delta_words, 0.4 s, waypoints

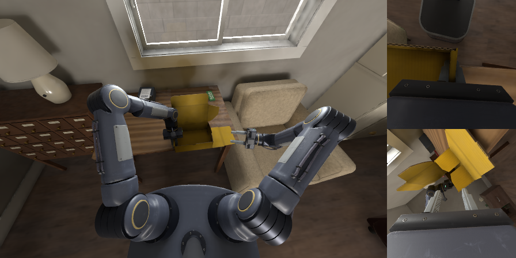R 234 654 407, -95 19 24, 3 83 -55, 48. L -115 719 381, 5 93 -37, -99 0 -14, 9. Base. Head 0 54. Camera 1505, 0 81 58, 100 0 0

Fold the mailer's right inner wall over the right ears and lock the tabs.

R right 41 down 39 near 46 tipaway 27 cw 8 tipright 8 L down 1 tipaway 0 close 9 B500500500
